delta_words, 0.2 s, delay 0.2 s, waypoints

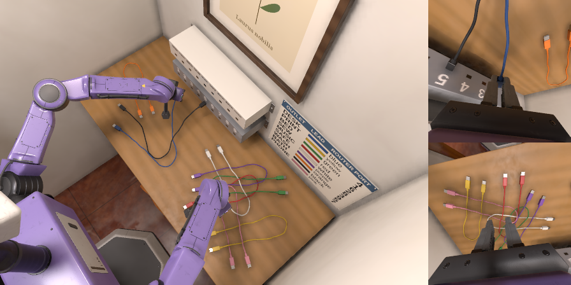R 24 1046 231, 8 99 7, -63 0 78, 26. L -138 1078 693, 15 87 48, -95 -1 31, 14. Base. Camera 1220, 1 91 40, 100 -1 0

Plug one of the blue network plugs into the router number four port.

R near 1 L right 9 up 6 near 15 cw 11 close 14 B500500499
